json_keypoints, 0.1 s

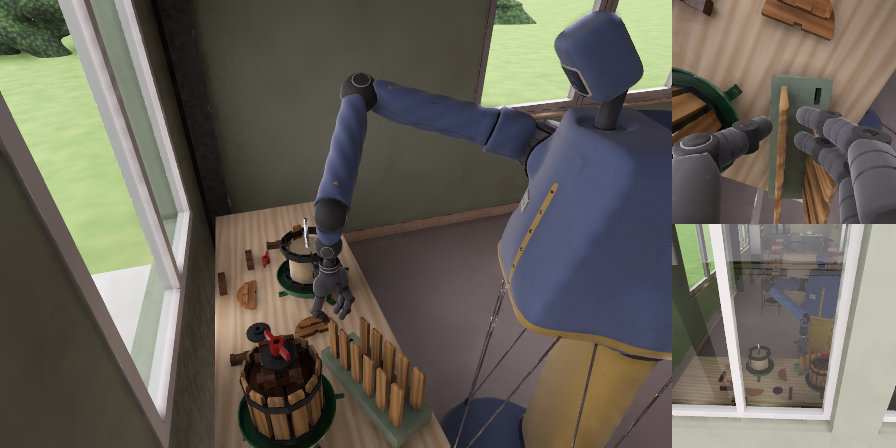R 658 63 234, -1 0 -100, -70 -72 0, 25, tips 0 -24 176, 15 23 178, -15 23 178. Base. Camera 471 882 1095, 17 -83 -54, -98 -18 -4
{"arm": {"points": [659.0, 63.2, 354.3, 674.0, 79.5, 234.3, 642.8, 47.5, 234.3], "thumb": [0.0, -24.3, 176.4], "index": [15.2, 22.8, 178.2], "middle": [-15.2, 23.0, 178.1]}, "base": [0.0, 0.0, 0.000]}

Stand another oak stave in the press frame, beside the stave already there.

{"arm": {"points": [659.5, 63.5, 348.2, 671.6, 76.9, 228.2, 646.3, 50.9, 228.2], "thumb": [0.0, -20.3, 176.4], "index": [15.2, 17.8, 178.2], "middle": [-15.2, 18.0, 178.1]}, "base": [0.0, 0.1, 0.000]}
